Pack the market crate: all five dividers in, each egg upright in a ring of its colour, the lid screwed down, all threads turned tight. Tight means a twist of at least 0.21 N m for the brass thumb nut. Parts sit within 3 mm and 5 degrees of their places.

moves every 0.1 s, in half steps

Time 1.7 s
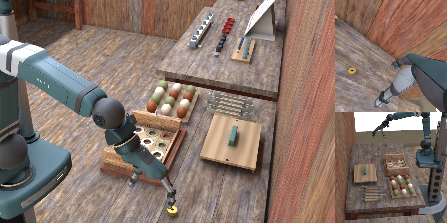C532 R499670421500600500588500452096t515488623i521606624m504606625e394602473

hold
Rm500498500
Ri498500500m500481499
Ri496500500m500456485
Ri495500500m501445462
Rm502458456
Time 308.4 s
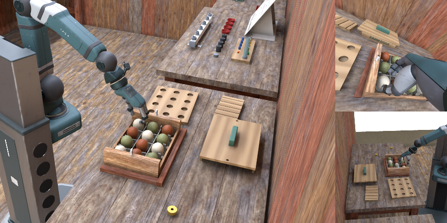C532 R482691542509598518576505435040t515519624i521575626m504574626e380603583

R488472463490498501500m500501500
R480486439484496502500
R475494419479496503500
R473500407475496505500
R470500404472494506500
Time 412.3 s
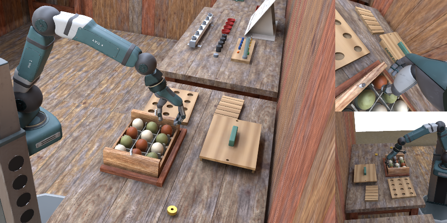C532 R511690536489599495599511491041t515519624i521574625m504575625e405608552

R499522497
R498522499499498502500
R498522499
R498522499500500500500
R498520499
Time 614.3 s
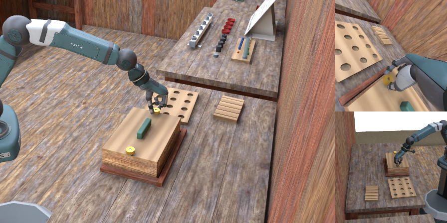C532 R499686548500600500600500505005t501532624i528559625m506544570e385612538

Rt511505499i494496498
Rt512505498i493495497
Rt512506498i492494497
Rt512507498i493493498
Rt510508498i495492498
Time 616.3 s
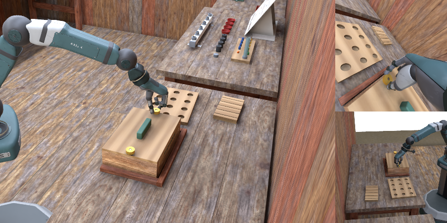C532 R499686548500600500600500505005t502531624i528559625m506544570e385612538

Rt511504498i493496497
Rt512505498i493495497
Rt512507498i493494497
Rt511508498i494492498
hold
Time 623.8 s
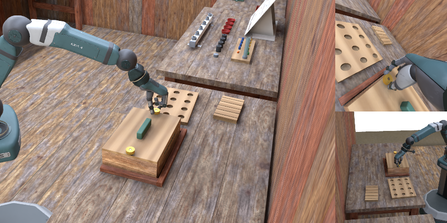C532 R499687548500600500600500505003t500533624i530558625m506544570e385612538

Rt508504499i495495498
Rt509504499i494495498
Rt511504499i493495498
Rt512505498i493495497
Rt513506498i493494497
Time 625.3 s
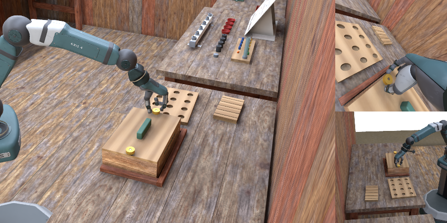C532 R499687548500600500600500505016t503524625i527566626m506544570e385612538

Rt497509499i504491499
Rt504510499i496490498
Rt507510499i493490497
Rt508506500i495493498
Rt508505500i495494498
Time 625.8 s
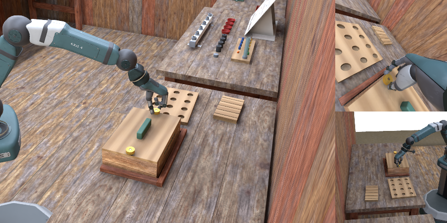C532 R499687548500600500600500505004t500533624i530559625m506544570e385612538

Rt509504499i494495498
Rt510504499i493495498
Rt512505498i493495497
Rt512506498i493494497
Rt512507498i493493497
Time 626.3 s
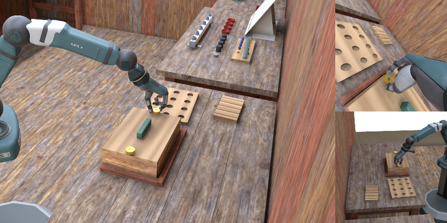C532 R499687548500600500600500505011t508527624i523564625m506544570e385612538

Rt511508498i494492498
hold
R499500497t503499500i497500500
Rt501495500i498503500
Rt500495500i498504500
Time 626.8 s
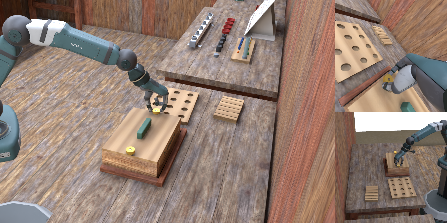C532 R500687548500600500600500505016t517525624i515567626m506544570e385612538

Rt495496499i503502499
Rt488500499i511499499
Rt483506500i516495500
Rt485508500i515493500
Rt493509500i507492499
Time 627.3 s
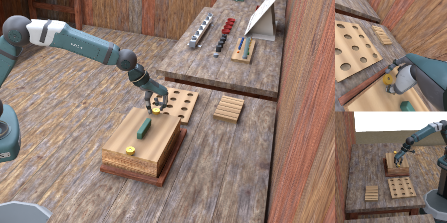C532 R499687548500600500600500505014t500526624i530565626m506544570e385612538

Rt502510500i499490499
Rt507510500i494489498
Rt508507500i494492498
Rt508505500
Rt509505499i495495497
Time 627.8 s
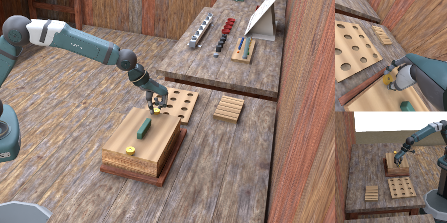C532 R499687548500600500600500505004t501532624i530558625m506544570e385612538

Rt510505499i494495498
Rt511505499i492495498
Rt512505498i492495497
Rt512506498i492494497
Rt512507497i493493497
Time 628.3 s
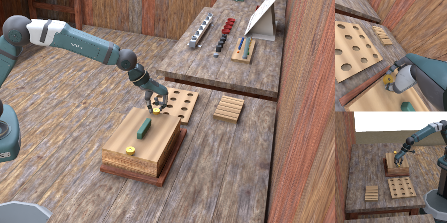C532 R499687548500600500600500505011t508528624i521563625m506544570e385612538

Rt511508498i495492498
Rt507508498
Rt505504499i499496499
Rt505497500i499502500
Rt505495500i499505500
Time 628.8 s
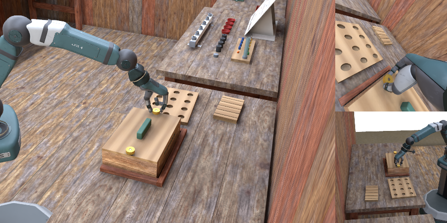C532 R499687548500600500600500505014t514526624i516565625m506544570e385612538

hold
Rt500497500
hold
Rt498499500
Rt500501500
Rt499501501i500501500m500499503
Rm500499504
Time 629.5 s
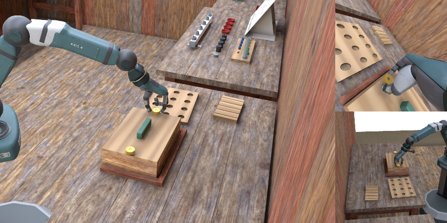C532 R499687548500600500600500505020t516522624i515570625m507544570e385612538

Ri500501500
R500490500m500500502
R500476500
R500470500
R500474500
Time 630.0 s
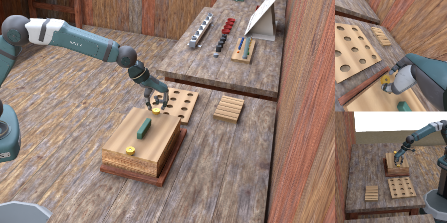C532 R499683548500600500600500505020t515522625i515571625m507543574e385612538

R500484500
hold
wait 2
Rt500498500i500503501m500500502
Rt499490501i501509501m499502516
Rt500481501i502522501m497520539
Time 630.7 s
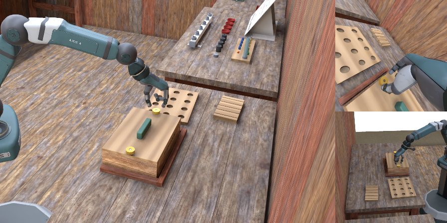C532 R499681548500600500600500505024t515520625i515575626m506543578e384611538

Rt500472499i504526499m496543547
Rt501478498i505521498m498553533
Rt500486498m500539513
Rt500491498i502505499
Rt500495499i501503500m501513500
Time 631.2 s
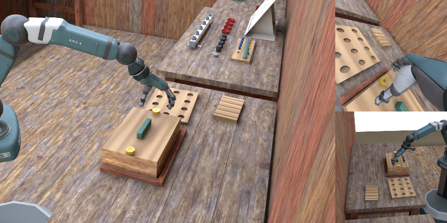C532 R499681548500600500600500505094t515490624i521602625m504597626e384611538

Ri501503499
R500500500498498499500t500508501i500496500m500495499
R499500502497494498500t500511501i500488500m500490499
R499500502492490497500t500514501i500491500m500489500
R501500503489486498500t500512500i500493499m500488500
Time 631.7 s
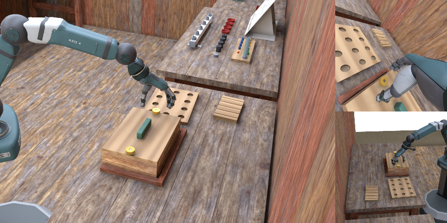C532 R499681548501600497600499509080t515499624i521592626m504595625e384611538

R501502503488484497500t500512500i500492499m500488500
R498502503488482497500t500512500i500490500m500488500
R498500503488482497500t500512500i500490500m500488500
R499500504488482497500t500511500i500489500m500489500
R499502504488482497500i500491500m500495500
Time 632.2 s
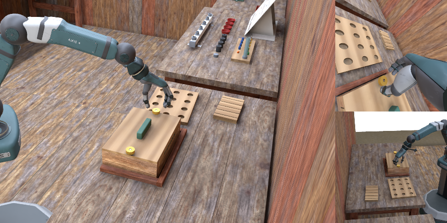C532 R499681548505599486597498525046t515517625i521579626m504576625e383611539

R498502503488482497500t500502500i500495500m500497500
R499502502488482497500t500498500
R499502502488484497500t500503499i500497499m500497499
R499502502489486498500t500502500i500499500m500499500
R499506502491490499500t500503500i500497500m500499500
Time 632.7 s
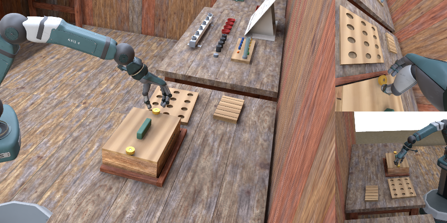C532 R499682549511597477592499540037t515521624i521572625m504572625e382611539

R499510502496494499500t499500500i501500500m500501500
R499514502
R500514500i500501500
R500512500500500500500
R500512500
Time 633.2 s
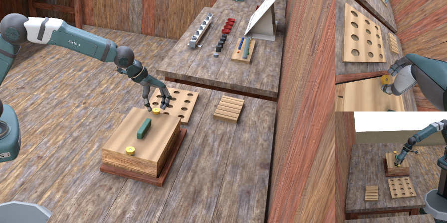C532 R499685549512596475591500542037t515521624i521573625m504573625e383611539

R500512500
R500512500
hold
R500502500
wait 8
R499502497t500504500i500495500m500496500
